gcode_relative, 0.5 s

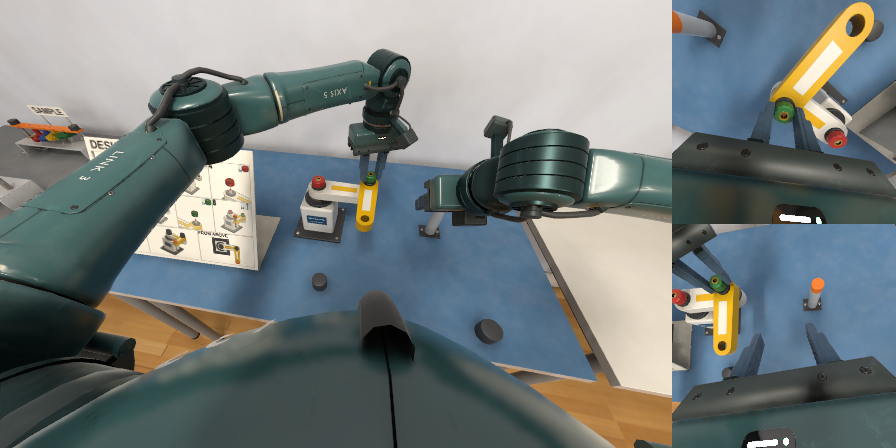R 435 -129 238, 60 9 -79, 14 -99 0, 59. L 554 1 202, 0 1 -100, -42 91 1, 27. Base. Head 9 49. Camera 106 13 532, 64 10 -76, 16 -99 0

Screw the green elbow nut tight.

T2 G91 G1 X0.0 Y0.0 Z-0.3 A-0.1 B1.1 C-56.6 S0.0
